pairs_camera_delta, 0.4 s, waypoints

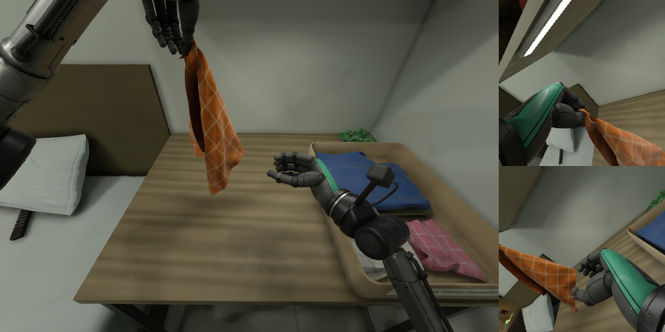R 61 2 432, -92 -16 36, 38 -60 71, 34, tips 15 22 124, 21 71 125, 4 71 125, -13 72 122, -27 74 110. L -115 -224 364, -12 44 89, 34 86 -38, 0, tips 12 -46 123, 21 -53 126, 2 -50 125, -13 -47 122, -28 -49 110. Base. Head 0 32. Camera 1284, 0 -76 -65

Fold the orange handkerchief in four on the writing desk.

R: position x=+0 y=+0 z=+1 rotation rx=+0.1 ry=-0.3 rz=-0.1 grip=-1 thumb thumb_x=-1 thumb_y=+0 thumb_z=+0 index index_x=+0 index_y=+0 index_z=+0 ring ring_x=+0 ring_y=+0 ring_z=+0 little little_x=+0 little_y=+0 little_z=+0 | L: position x=+0 y=+0 z=+0 rotation rx=+0.2 ry=+0.5 rz=+0.5 grip=+1 thumb thumb_x=+8 thumb_y=-33 thumb_z=-20 index index_x=-2 index_y=+22 index_z=-11 middle middle_x=+3 middle_y=+11 middle_z=-6 ring ring_x=+0 ring_y=-1 ring_z=+0 little little_x=+0 little_y=+0 little_z=+0 | base forward=+0 left=+0 turn_left=+0.0
